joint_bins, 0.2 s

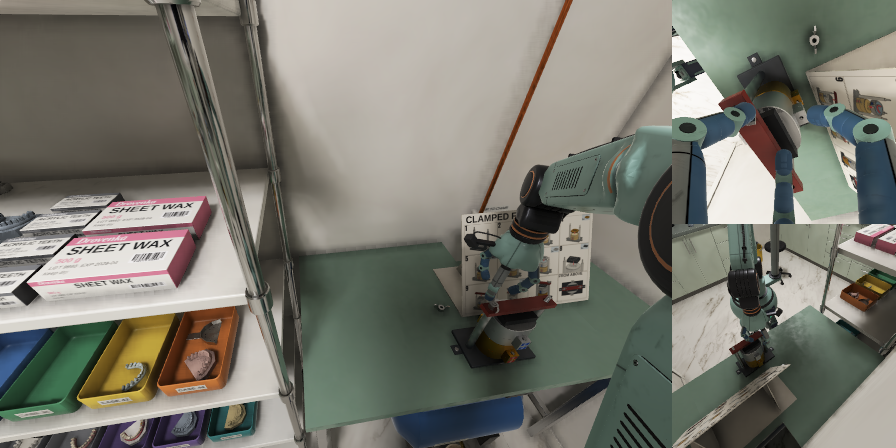R joints 32 10 103 5 61 22, 377 -230 202, -1 0 -100, 56 -83 0, 53, tips 0 -38 147, 28 16 147, -29 16 147. Torso joints 277. Base. Camera 59 197 662, 79 -13 -60, -16 -99 0

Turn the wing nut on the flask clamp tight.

138 126 132 130 127 132 89 128 130 128 128 128 128 128 128 128 128 128 128 128
